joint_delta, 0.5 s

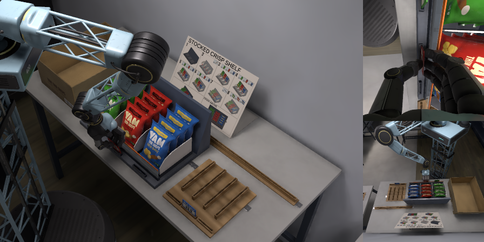R joints 13 91 15 132 -2 -52 -60, 351 118 52, 21 23 -95, 64 70 31, 0, tips 0 -12 176, 30 9 178, 0 9 178, -30 10 178. Torso joints 912. Base. Camera 718 -1113 1472, -5 69 -72, 100 7 0

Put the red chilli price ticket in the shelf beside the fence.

R499502499497500501501500t500499500i500501500m500501500r500501500 B500500500
